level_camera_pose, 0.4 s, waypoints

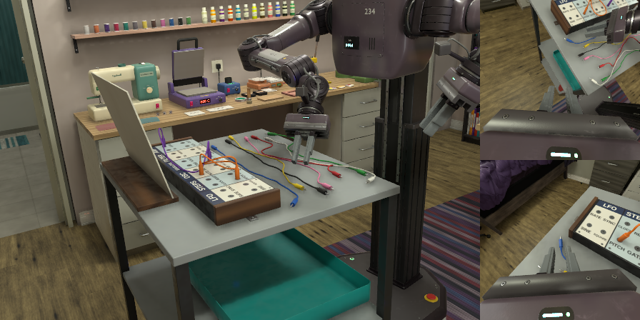R 127 393 1090, -28 68 -68, -93 0 38, 19. L 381 284 939, -53 83 16, 11 -12 99, 22. Base. Camera 491, -2 33 94, 100 6 0
R532598523472568432407500538019 L595571485447583516511488599022 B500500500

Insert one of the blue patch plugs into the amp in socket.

R530610519472568432407500538019
